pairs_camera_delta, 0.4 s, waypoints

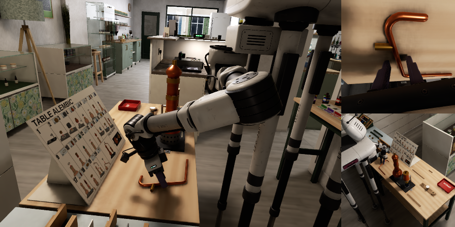R -27 232 767, 34 85 41, -20 -36 91, 32. Base. Camera 511, 6 -93 -35

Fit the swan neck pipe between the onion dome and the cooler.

position x=-1 y=+6 z=+2 rotation rx=+0.0 ry=+0.0 rz=+0.1 grip=-32 | base forward=+0 left=+0 turn_left=+0.0
